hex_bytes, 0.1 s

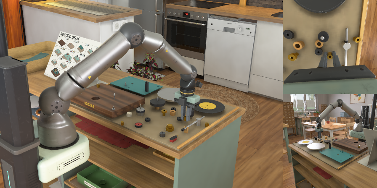R 214 744 1508, 0 100 0, 76 0 -65, 16. Base. Camera 784, 0 38 92, 100 -1 0

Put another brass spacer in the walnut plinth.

7C56FE78C800800800E36800800800
